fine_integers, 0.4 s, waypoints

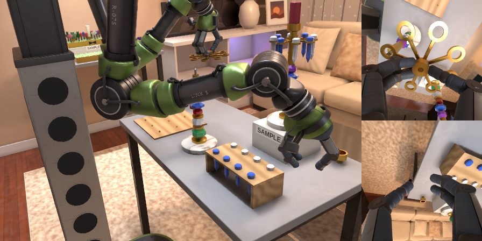R 338 -438 179, 31 14 -94, -42 91 0, 31, tips 0 -24 146, 12 24 147, -12 24 147. L 433 89 334, 1 0 -100, 96 27 1, 18, tips 0 18 129, 12 -18 131, -12 -17 131. Base. Camera -164 -820 538, 42 82 -39, 88 -48 -7
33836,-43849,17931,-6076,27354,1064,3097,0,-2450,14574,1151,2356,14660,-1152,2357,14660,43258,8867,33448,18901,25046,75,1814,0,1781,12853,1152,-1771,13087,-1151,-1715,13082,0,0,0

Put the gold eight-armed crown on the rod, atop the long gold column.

33831,-43839,17943,-6078,27352,1063,3143,0,-2477,14580,1151,2389,14648,-1151,2390,14648,36370,6986,32329,18833,25185,5,315,0,1090,12521,1152,-1077,12769,-1152,-1020,12774,11,-7,-6
